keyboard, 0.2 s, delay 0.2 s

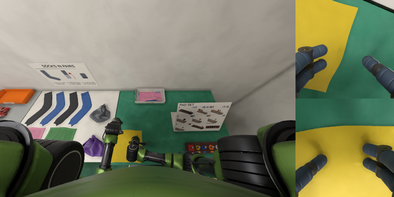R -91 906 107, 0 100 -1, 0 -1 -100, 50, tips 0 -34 145, 12 33 146, -12 33 146. L -230 837 228, 0 100 0, -25 0 97, 50, tips 0 34 146, 12 -32 147, -12 -33 147. Base. Head 0 58. Camera 1730, 0 85 53, 100 0 0

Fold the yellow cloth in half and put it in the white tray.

R> d1 f3
